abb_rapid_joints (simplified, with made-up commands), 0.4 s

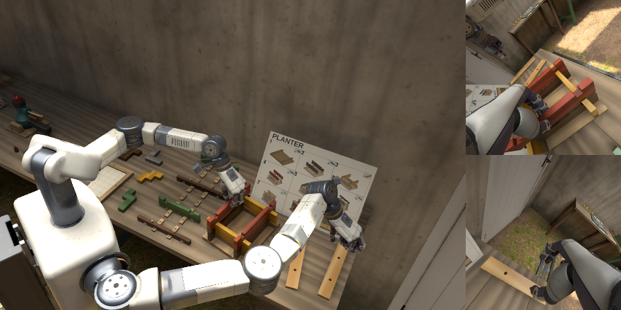R joints 89 27 -83 46 48 -90 84, 748 -363 995, 0 1 -100, 41 -91 0, 54, tips 15 12 124, 24 81 125, 6 81 125, -10 40 66, -22 39 59. L joints 87 28 -86 85 102 -61 -27, 574 14 968, -1 4 -100, -17 98 4, 8, tips 15 -34 124, 22 -58 126, 6 -57 125, -10 -43 56, -22 -42 51. Torso joints 672. Base. Camera -14 -735 1994, 47 60 -64, 80 -60 2
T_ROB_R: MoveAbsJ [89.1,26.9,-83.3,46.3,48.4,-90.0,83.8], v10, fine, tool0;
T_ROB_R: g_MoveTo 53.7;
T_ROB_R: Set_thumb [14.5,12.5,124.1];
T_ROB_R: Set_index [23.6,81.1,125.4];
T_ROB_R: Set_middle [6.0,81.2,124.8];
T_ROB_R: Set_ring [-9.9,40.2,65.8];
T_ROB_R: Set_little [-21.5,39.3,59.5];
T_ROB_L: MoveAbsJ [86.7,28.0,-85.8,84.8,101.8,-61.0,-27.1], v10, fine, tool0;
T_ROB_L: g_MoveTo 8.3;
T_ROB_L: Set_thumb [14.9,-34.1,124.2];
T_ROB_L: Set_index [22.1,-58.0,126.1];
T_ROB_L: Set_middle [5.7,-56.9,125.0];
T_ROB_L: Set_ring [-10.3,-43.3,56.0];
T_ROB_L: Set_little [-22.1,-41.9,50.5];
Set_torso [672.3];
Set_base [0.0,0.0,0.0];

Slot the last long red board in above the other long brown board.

T_ROB_R: MoveAbsJ [89.1,26.9,-83.3,46.4,48.4,-90.0,83.8], v10, fine, tool0;
T_ROB_R: g_MoveTo 54.0;
T_ROB_R: Set_thumb [14.7,12.2,124.1];
T_ROB_R: Set_index [23.6,81.3,125.5];
T_ROB_R: Set_middle [6.0,81.3,124.9];
T_ROB_R: Set_little [-21.0,39.7,58.8];
T_ROB_L: MoveAbsJ [86.2,27.7,-85.9,84.3,101.8,-61.2,-28.1], v20, fine, tool0;
T_ROB_L: g_MoveTo 0.0;
T_ROB_L: Set_thumb [15.0,-59.1,114.2];
T_ROB_L: Set_index [20.7,-41.9,119.9];
T_ROB_L: Set_middle [5.2,-46.4,120.2];
T_ROB_L: Set_ring [-10.6,-42.7,55.8];
T_ROB_L: Set_little [-21.7,-41.9,50.4];
